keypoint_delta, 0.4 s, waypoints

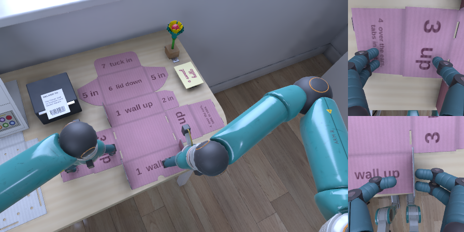R 98 719 249, -14 93 34, 92 0 38, 28, tips 0 -24 130, 12 22 130, -12 21 130. L -158 727 234, -8 99 15, 92 2 38, 94, tips 0 56 146, 12 -54 147, -12 -55 146. Base. Camera 746, 9 88 47, 99 -11 0

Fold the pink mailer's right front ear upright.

R506502502510500507488499498t500505500i500493501m500491501 L501517501501501500493498496t500505500i500500500m500504502 B500500500
